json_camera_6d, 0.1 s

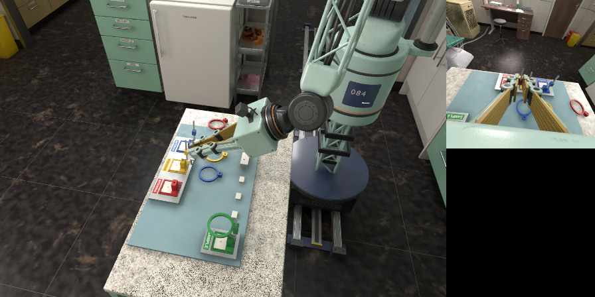R -72 2 863, -79 26 56, 22 -72 66, 10. Base. Camera 788, 0 -69 -73
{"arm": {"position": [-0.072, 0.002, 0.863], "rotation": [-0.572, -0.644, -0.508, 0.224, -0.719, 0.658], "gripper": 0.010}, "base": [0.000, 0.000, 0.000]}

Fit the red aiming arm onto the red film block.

{"arm": {"position": [-0.103, 0.023, 0.846], "rotation": [-0.566, -0.649, -0.508, 0.207, -0.709, 0.675], "gripper": 0.000}, "base": [0.000, 0.000, 0.000]}
